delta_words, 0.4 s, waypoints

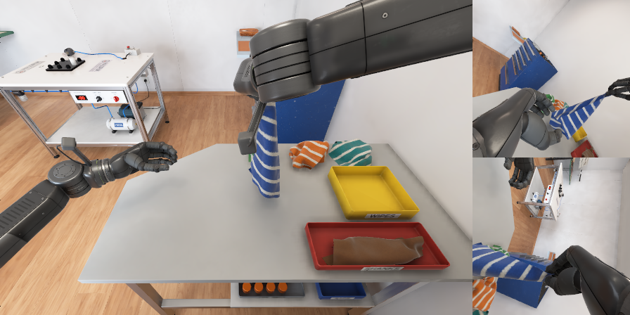R 70 209 419, 52 59 62, -77 0 64, 0, tips 14 43 124, 23 52 126, 4 48 125, -13 47 122, -28 49 109. L -177 376 395, 98 9 -17, -17 0 -98, 36, tips 15 -21 124, 21 -73 125, 4 -72 125, -13 -73 122, -27 -75 109. Base. Head 0 40. Camera 574, 0 68 73, 100 0 0

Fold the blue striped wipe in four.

R right 0t504521490i497485494m500494497r500500500l500501500 L right 0 open 1t500500500i500500501m500500500r499500500l500500500 B500500500
